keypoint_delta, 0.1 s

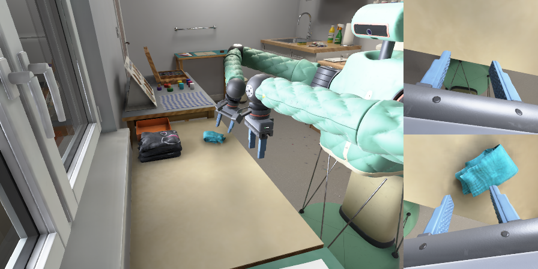R 87 495 1064, -24 96 16, -80 -29 53, 56. L 168 415 706, 0 100 0, -24 0 97, 60. Base. Camera 577, -2 45 89, 100 4 0

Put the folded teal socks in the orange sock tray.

R513521492471499519469473516 L500500500 B500500500
